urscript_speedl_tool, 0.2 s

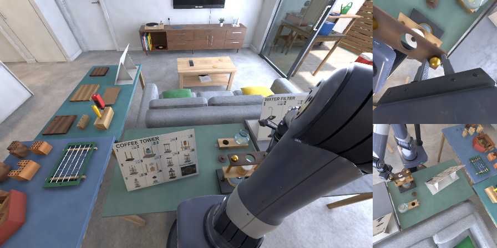R 361 547 306, 0 100 0, 57 0 82, 34. Base. Camera 845, 0 75 66, 100 0 0

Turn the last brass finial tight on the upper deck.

speedl(in_tool([0.000, 0.001, 0.001, 0.00, -0.02, -2.18]), a=5)
rq_move(175)
set_base([0.000, 0.000, 0.00])
